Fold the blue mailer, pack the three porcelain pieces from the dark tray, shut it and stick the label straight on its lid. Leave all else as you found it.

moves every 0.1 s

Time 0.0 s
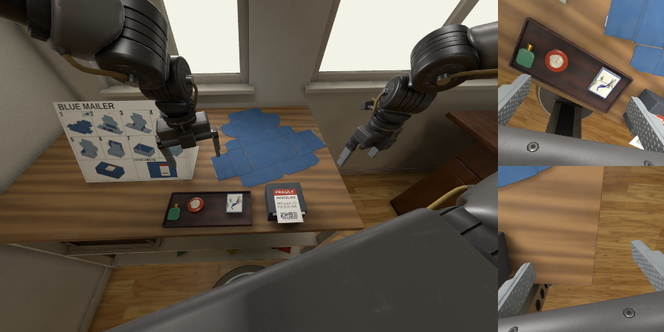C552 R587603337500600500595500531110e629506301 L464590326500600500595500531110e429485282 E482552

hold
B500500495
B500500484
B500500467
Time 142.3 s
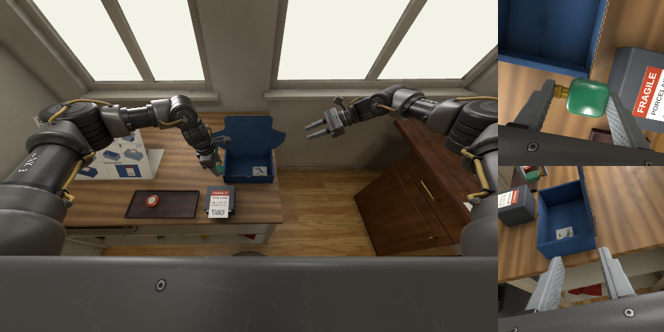C556 R562628376418557502502500600041e622560311 L472652350521598499499500400058e401569324 E500556

L570501524
L569501524
L565501522
L544500515
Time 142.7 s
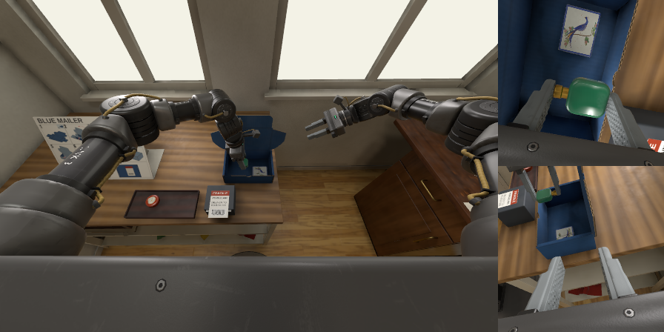C556 R562628376418557501502500600041e622560311 L498653358521598499499499400058e429570330 E500556

L519499507
hold
hold
hold
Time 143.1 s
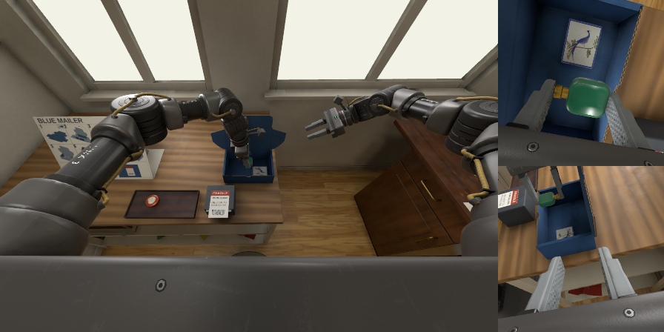C556 R562628376418557501502500600041e623560311 L500653359521598500499500400058e435570330 E500556

hold
hold
L500515505
L499530510
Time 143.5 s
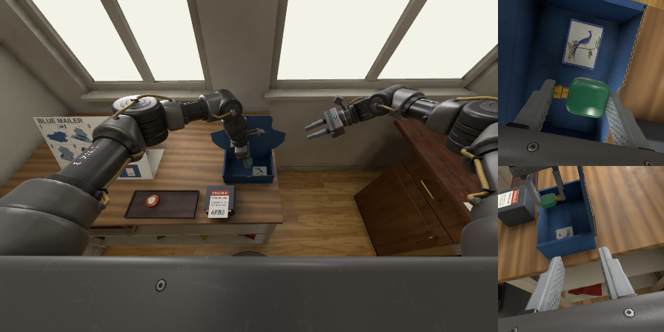C556 R562628377418557501502500600041e622560311 L500656360521598500499500400058e435570330 E500556

L499539508
L500537505
L501535501
L500533500
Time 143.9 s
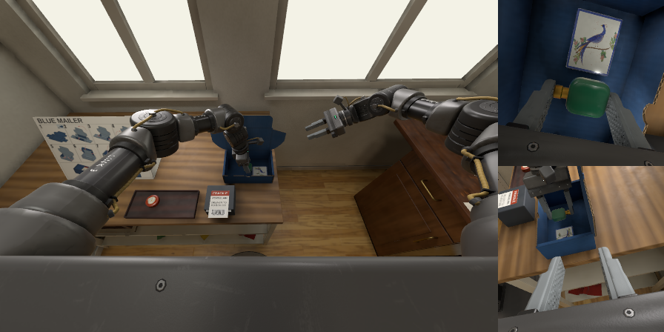C556 R562628376418557501502500600041e622560311 L500670362521598499499500400058e440579327 E500556

L500528499
L499520500
L500513500
L500510499
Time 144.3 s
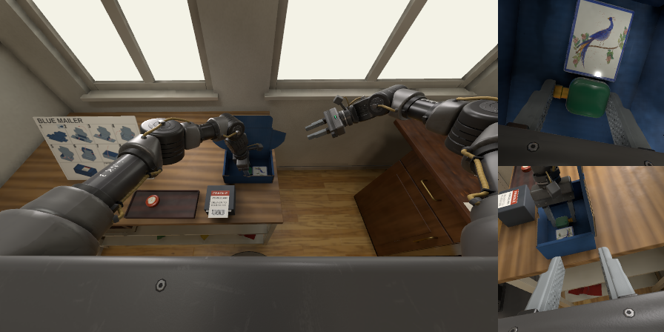C556 R562628376418557501502500600041e622560311 L500678362521598500499500400058e444584325 E500556

L500506499
L500502500500500500512
hold
hold
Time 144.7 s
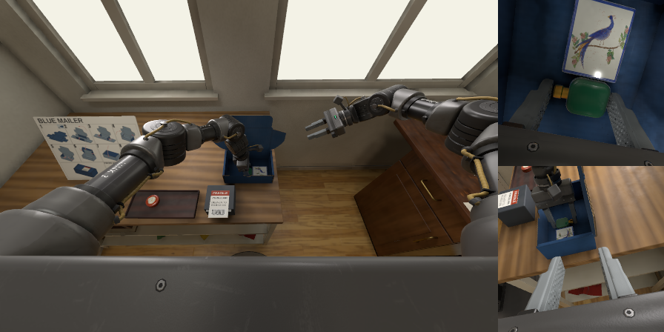C556 R562628377418557502502500600041e622560311 L500679362521598500499500400070e445585325 E500556

hold
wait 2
L500498500
L500492500
L500486500e495488505
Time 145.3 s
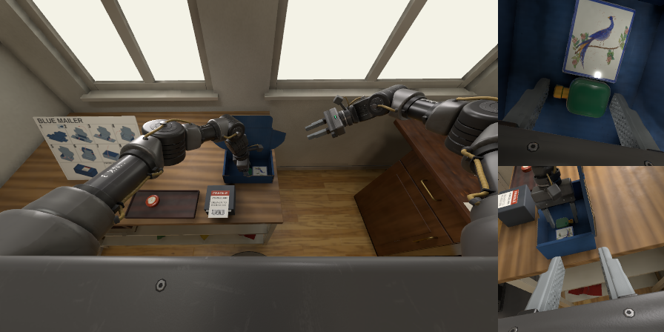C556 R562628376418557501502500600041e622560311 L500678362521598500499500400070e444584325 E500556

L499481500
L499477498
L499460495
L494445491500500500521
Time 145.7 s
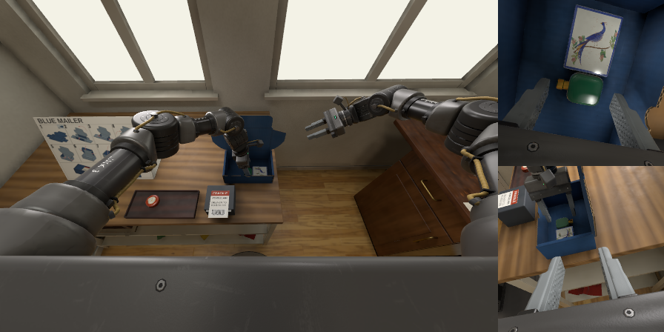C556 R562628376418557501502500600041e622560311 L500669361521598500499500400070e440578328 E500556

L476445486
L455460480
L439481477
L431494477
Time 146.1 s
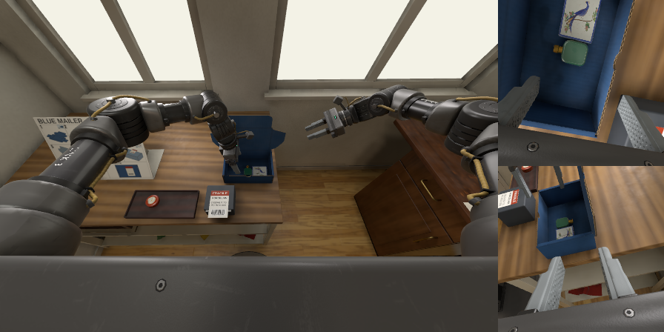C556 R562628376418557501502500600041e622561311 L486652355521598501499501400091e419570329 E500556

L428502477e429499480
L429504478e433497476
L430503477
L430502477
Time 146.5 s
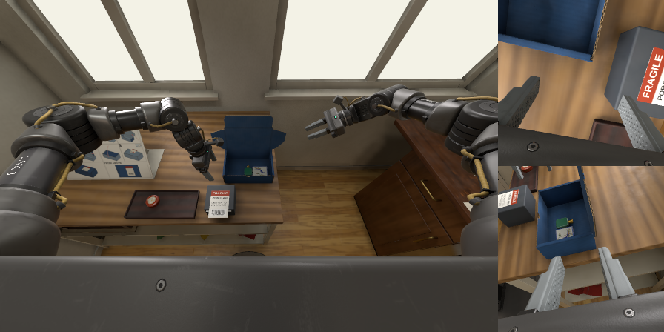C556 R562628376418557501502500600041e622560311 L458653346521598500499501400091e392569319 E500556

L430503477
L429503478
L430503479
L430502478e453490455
